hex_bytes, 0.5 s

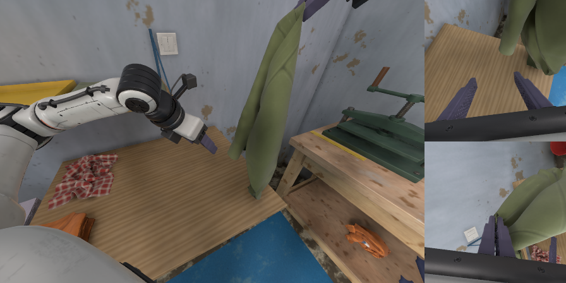R 180 -18 435, -33 58 75, -18 74 -65, 3. L -33 286 361, 34 82 47, 81 0 -59, 80. Base. Head 26 37. Camera 1383, 0 61 80, 100 0 0

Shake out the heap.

8227CB7CD7DE9583E7F95800800800800800800601800800800800800
